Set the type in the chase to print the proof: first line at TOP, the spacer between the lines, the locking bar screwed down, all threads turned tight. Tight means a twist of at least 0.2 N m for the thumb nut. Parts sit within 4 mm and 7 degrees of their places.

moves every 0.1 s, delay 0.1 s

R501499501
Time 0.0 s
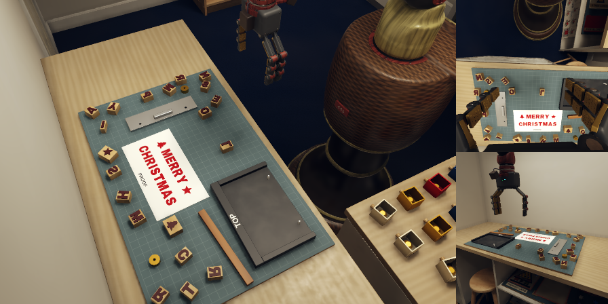C553 R516659440500600500552500415132e592523469

B502499500
B509498500
B518495500
B526493500
B532491500
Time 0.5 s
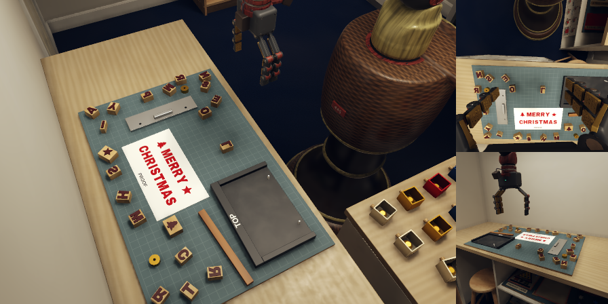C553 R512659438499600500552500415132e588524468

B536491499
B538490499
B537490500
B534491500
B529492500
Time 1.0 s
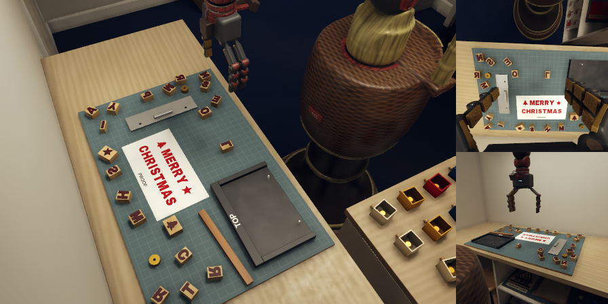C553 R492659433500600500552500415132e570523463

B522494499
B513497500
hold
hold
hold
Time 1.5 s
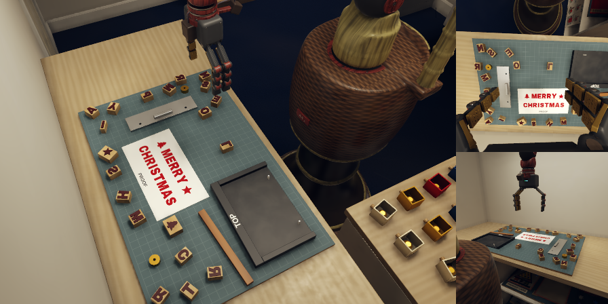C553 R485659431500600500552500415132e561523460

R499499500
hold
hold
hold
hold
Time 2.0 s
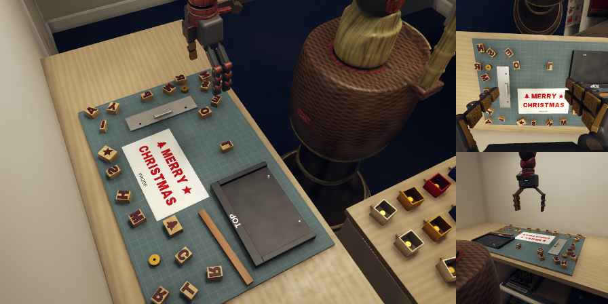C553 R484659431500600500552500415132e560523460

R500490496500503500460
R497483488500507500460
R494487476500514500460
R491498466500520500500
R489508456500525500500
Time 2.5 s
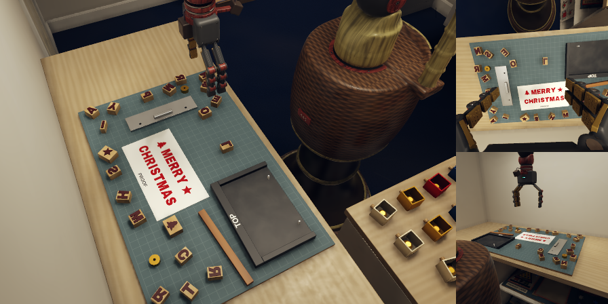C553 R483655424500600500539500408131e561523458

R487513450499528500460
R487517449499529500460
R488519449499530501460
R488522449499530501460
R488524449499530501460
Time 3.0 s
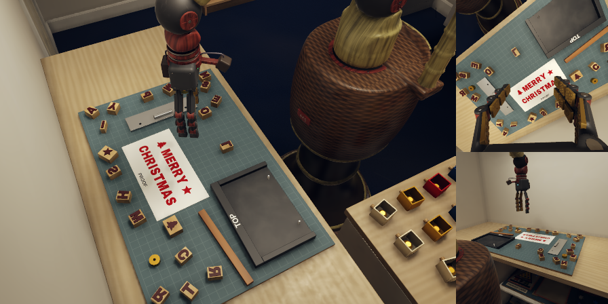C553 R476664397500600501487501401090e548531444

R487527449499530501460
R486529449499530501468
R486532449499530501500
R487533450498529501500
R488534455498527501500
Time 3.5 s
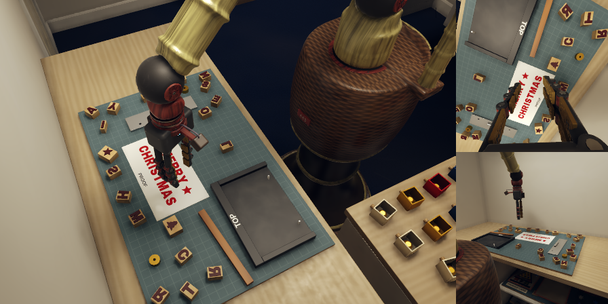C553 R469680369500600502437502422045e536547425

R489533462498523501500
R492534473499517501500
R496531484499510501500
R499519494499505501500
hold
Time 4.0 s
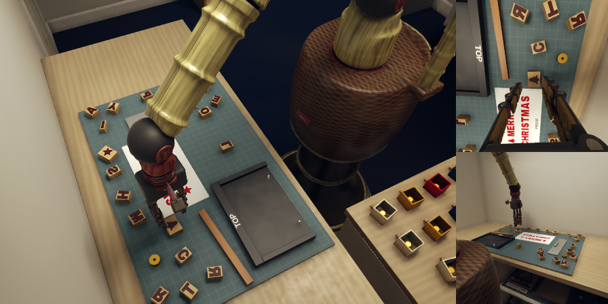C553 R465697353500600501416501446044e528565411

hold
hold
hold
hold
hold
